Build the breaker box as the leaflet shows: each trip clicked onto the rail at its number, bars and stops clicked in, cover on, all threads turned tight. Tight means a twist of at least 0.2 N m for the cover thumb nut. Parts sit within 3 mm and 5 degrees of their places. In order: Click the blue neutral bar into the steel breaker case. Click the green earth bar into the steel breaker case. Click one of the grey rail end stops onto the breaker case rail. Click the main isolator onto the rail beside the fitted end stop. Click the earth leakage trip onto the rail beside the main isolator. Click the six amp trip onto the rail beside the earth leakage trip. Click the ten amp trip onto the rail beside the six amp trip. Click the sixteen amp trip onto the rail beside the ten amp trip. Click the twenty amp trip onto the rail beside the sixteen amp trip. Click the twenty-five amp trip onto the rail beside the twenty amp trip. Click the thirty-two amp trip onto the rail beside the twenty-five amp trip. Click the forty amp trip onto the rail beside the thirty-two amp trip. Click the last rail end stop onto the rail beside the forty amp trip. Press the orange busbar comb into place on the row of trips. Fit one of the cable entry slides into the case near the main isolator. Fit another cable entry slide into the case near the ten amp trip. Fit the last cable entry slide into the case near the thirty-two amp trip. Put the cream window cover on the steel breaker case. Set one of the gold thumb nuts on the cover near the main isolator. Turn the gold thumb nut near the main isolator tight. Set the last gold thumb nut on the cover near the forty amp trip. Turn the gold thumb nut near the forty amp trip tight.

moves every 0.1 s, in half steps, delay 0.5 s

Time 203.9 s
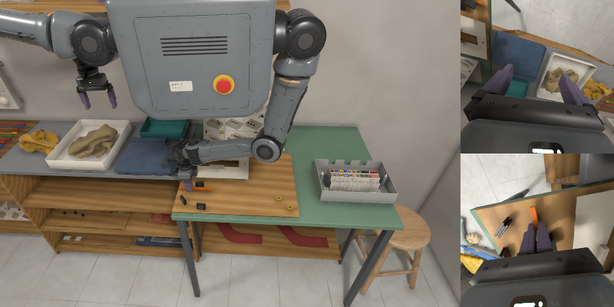C540 R451725460500600500507500600008e530642427 L370642491500600500400500497094e337542434

R622494514491500500500
R623494512489500499500
R620492513489500499500
R619492515491500500500
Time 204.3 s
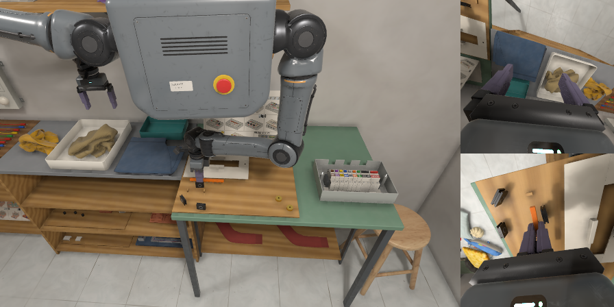C540 R467716462499600495507505600008e544642420 L371642491500600500400500497094e337542434

R620492513492500498500
R621492511489500499500
R620492513489500499500e455496487
R620492513489500499500
